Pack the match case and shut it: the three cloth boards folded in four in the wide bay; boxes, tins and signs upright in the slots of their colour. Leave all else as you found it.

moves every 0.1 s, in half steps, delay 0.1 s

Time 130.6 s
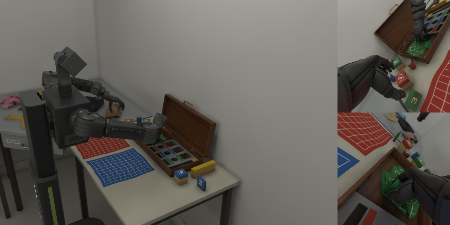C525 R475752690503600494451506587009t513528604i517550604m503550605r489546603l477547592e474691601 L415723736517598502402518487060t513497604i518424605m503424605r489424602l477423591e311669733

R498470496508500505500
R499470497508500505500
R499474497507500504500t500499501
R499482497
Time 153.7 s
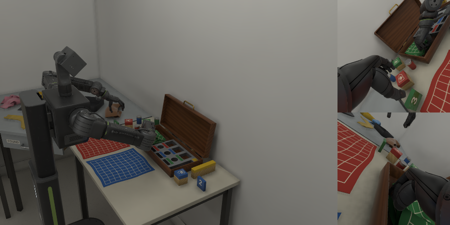C525 R456757702487598515478482596000t517537568i514540604m505537563r491534556l481533551e470700601 L415723736517598502402518487060t513497604i518424605m503424605r489424602l477423591e311669733

R492498512i500501500
R492498512i500499500
R492498512
R491498514
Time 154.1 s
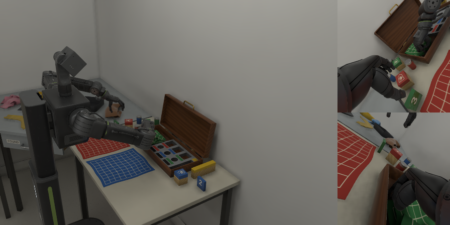C525 R454757705487598515478482596000t517537568i515540605m505537563r491534556l481533551e469700604 L415723736517598502402518487060t513497604i518424605m503424605r489424602l477423591e311669733

R491498514
R491498514
R492498512
R494498510
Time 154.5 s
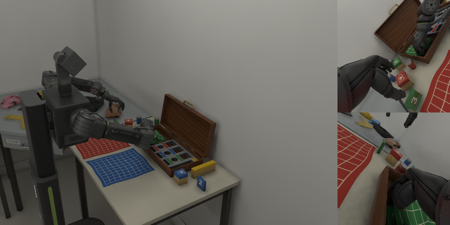C525 R453757708487598515478482596000t517537568i515540605m505537563r491534556l481533551e467701607 L415723736517598502402518487060t513497604i518424605m503424605r489424602l477423591e311669733

hold
hold
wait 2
R499492497
R502486497
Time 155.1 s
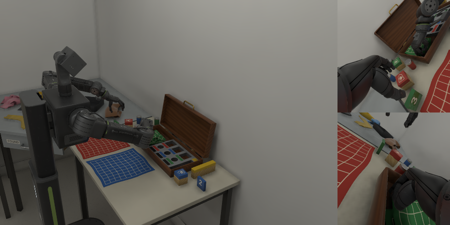C525 R453757709487598515478482596000t517537568i515540605m505537563r491534556l481533551e467701608 L415723736517598502402518487060t513497604i518424605m503424605r489424602l477423591e311669733

R502480497
R502478497
R502478497e509484501
R503478495
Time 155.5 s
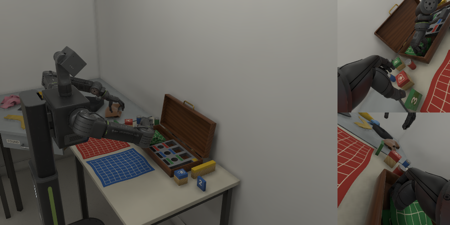C525 R453755709487598515478482596000t517537568i515540605m505537563r491534556l481533551e468700607 L415723736517598502402518487060t513497604i518424605m503424605r489424602l477423591e311669733

R508476491501500498500
R512472484
R517468480500500496500
R518466479500500496500
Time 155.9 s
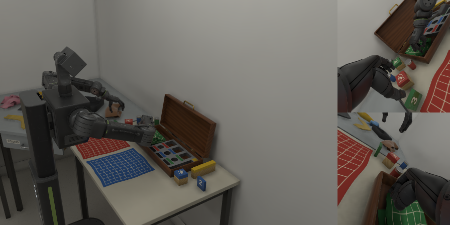C525 R454751708488598516478482596000t517537568i515540605m505537563r491534556l481533551e470697606 L415723737517598502402518487060t513497604i518424605m503424605r489424602l477423591e311669733

R518466479500500496500
R517466480502500494500
R520466480
R518466479500502496500
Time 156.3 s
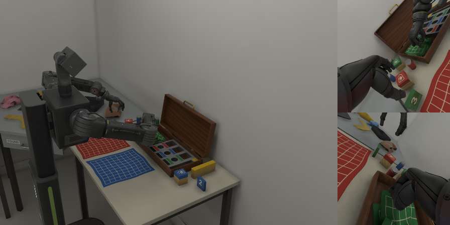C525 R458745705491598516477482596000t517537568i515540605m505537563r491534556l481533551e473694602 L415723736518598502402518487060t513497604i518424605m503424605r489424602l477423591e311669733

R518466479500502496500
R518466479
R518466479502500497500
R517468480503500495500
